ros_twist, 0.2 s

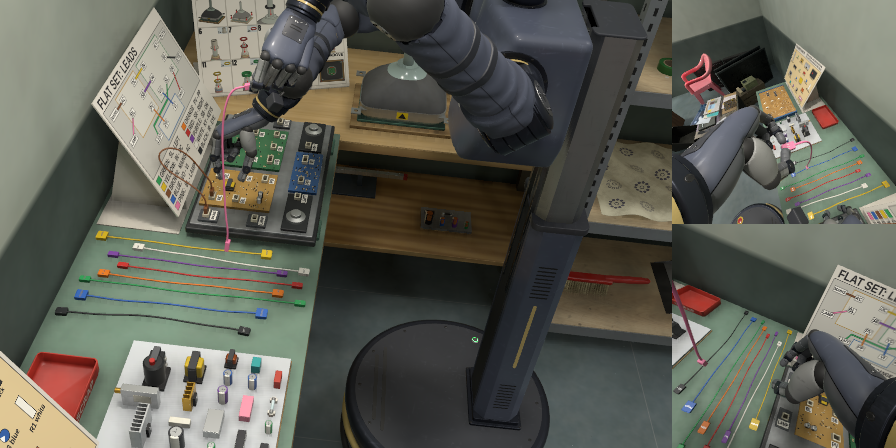R 542 80 967, 1 34 -94, 100 -2 0, 13, tips 14 27 124, 15 66 126, 6 44 74, -10 41 66, -22 39 60. L 479 192 1235, 42 0 -91, -1 -100 0, 2, tips 18 -34 107, 19 -56 108, 6 -45 63, -10 -43 56, -22 -42 51. Base. Camera 308 1279 1899, 1 -76 -65, -99 -8 7

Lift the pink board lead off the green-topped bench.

right_twist: {linear: {x: 0.000, y: 0.000, z: 0.000}, angular: {x: 0.00, y: 0.00, z: 0.00}}
right_gripper: {position: 0.013}
right_thumb: {thumb_x: 0.000, thumb_y: 0.000, thumb_z: 0.000}
right_index: {index_x: 0.000, index_y: 0.000, index_z: 0.000}
right_middle: {middle_x: 0.000, middle_y: 0.000, middle_z: 0.000}
right_ring: {ring_x: 0.000, ring_y: 0.000, ring_z: 0.000}
right_little: {little_x: 0.000, little_y: 0.000, little_z: 0.000}
left_twist: {linear: {x: 0.000, y: 0.000, z: 0.000}, angular: {x: 0.00, y: 0.00, z: 0.00}}
left_gripper: {position: 0.000}
left_thumb: {thumb_x: 0.000, thumb_y: 0.000, thumb_z: 0.000}
left_index: {index_x: 0.000, index_y: 0.000, index_z: 0.000}
left_middle: {middle_x: 0.000, middle_y: 0.000, middle_z: 0.000}
left_ring: {ring_x: 0.000, ring_y: 0.000, ring_z: 0.000}
left_little: {little_x: 0.000, little_y: 0.000, little_z: 0.000}
cmd_vel: {linear: {x: 0.000, y: 0.000}, angular: {z: 0.00}}
